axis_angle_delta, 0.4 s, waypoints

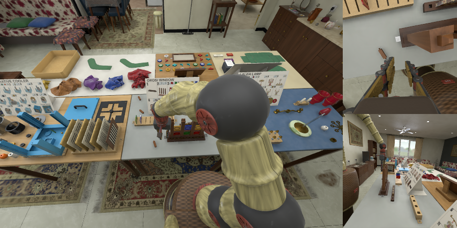R 371 245 158, -1 -2 -100, -7 -100 2, 28. Base. Camera 2 196 915, 58 0 -81, 1 -100 0

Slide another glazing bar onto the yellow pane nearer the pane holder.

position: 0.5 7.6 -10.1; rotation: 0.04 0.00 1.00 26.4
base: 0.0 0.0 0.0
